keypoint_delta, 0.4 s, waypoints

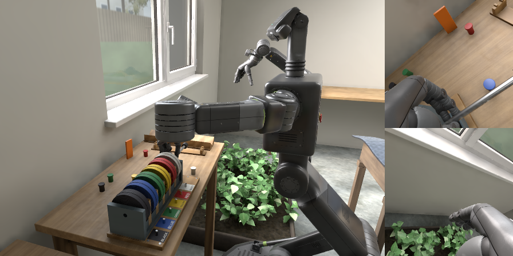R 298 230 1480, 0 100 0, -62 0 78, 96, tips 15 -12 123, 21 106 124, 4 106 125, -13 107 122, -28 104 102. L -69 442 916, 22 97 -6, 92 -23 -31, 5, tips 16 -37 124, 24 -57 126, 5 -57 126, -10 -42 57, -21 -38 54. Base. Camera 534, 0 33 94, 100 -1 0

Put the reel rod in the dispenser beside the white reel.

R500500500 L500499500506499498495502502t500503500i500497500m500496500r500500500l500498500 B500500500
